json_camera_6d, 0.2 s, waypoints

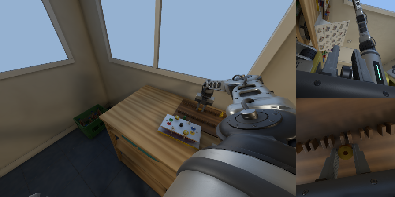R 394 81 749, 0 81 59, 83 33 -45, 27. L -251 234 221, 92 -23 32, 0 -80 -59, 25. Base. Camera 1320, 0 -81 -59
{"right": {"position": [0.394, 0.081, 0.749], "rotation": [0.560, -0.491, 0.667, 0.828, 0.331, -0.452], "gripper": 0.027}, "left": {"position": [-0.251, 0.234, 0.221], "rotation": [-0.396, -0.547, 0.738, 0.002, -0.804, -0.595], "gripper": 0.025}, "base": [0.000, 0.000, 0.000]}

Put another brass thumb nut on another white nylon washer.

{"right": {"position": [0.385, 0.059, 0.720], "rotation": [0.508, -0.511, 0.693, 0.861, 0.300, -0.410], "gripper": 0.000}, "left": {"position": [-0.250, 0.234, 0.220], "rotation": [-0.396, -0.547, 0.737, 0.002, -0.804, -0.595], "gripper": 0.025}, "base": [0.000, 0.000, 0.000]}
